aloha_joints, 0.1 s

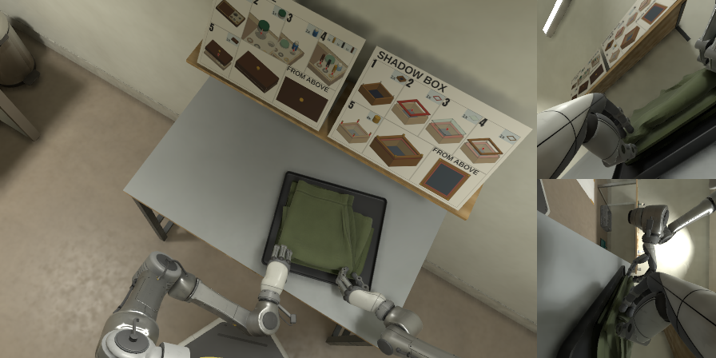R joints 23 74 -87 116 67 23 -82, 444 -275 859, 76 25 -60, -18 97 17, 19, tips 16 33 134, 25 68 136, 7 68 136, -11 69 131. L joints 34 14 -105 89 -45 -97 116, 457 -56 857, 66 -2 -75, -75 3 -66, 19, tips 16 -33 134, 25 -68 136, 6 -68 135, -11 -68 131. Torso joints 871. Base. Camera 166 48 2322, 34 0 -94, 21 -97 8
[0.594, 0.246, -1.838, 1.547, -0.777, -1.686, 2.024, 0.18, 0.016, -0.033, 0.134, 0.025, -0.068, 0.136, 0.006, -0.068, 0.135, -0.011, -0.068, 0.131, 0.409, 1.290, -1.510, 2.022, 1.164, 0.407, -1.426, 0.18, 0.016, 0.033, 0.134, 0.025, 0.068, 0.136, 0.007, 0.068, 0.136, -0.011, 0.069, 0.131, 0.871, 0.000, 0.000, 0.000]

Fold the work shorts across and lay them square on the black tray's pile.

[0.595, 0.247, -1.837, 1.551, -0.777, -1.687, 2.021, 0.22, 0.015, -0.030, 0.134, 0.025, -0.071, 0.136, 0.006, -0.070, 0.135, -0.011, -0.071, 0.131, 0.409, 1.294, -1.512, 2.024, 1.160, 0.410, -1.421, 0.21, 0.015, 0.031, 0.134, 0.025, 0.070, 0.136, 0.007, 0.071, 0.136, -0.012, 0.071, 0.131, 0.871, 0.000, 0.000, 0.000]
